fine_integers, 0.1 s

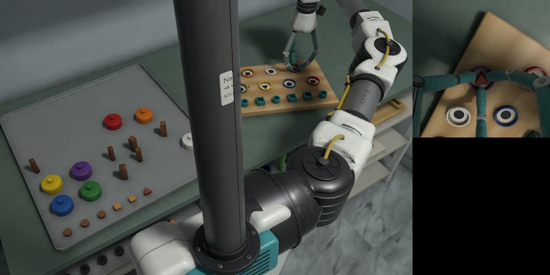R 605 -639 39, -1 0 -100, -93 36 0, 20, tips 0 -16 199, 14 8 199, -14 8 199. Base. Camera -164 134 836, 59 -33 -74, -49 -87 0
60535,-63919,3914,17734,-25859,-7,1955,0,-1573,19853,1432,838,19892,-1388,835,19858,0,0,0

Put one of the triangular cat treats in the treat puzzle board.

59939,-61915,5820,17505,-26009,-32,2558,0,-1837,19902,1618,968,19944,-1588,935,19958,4,19,1
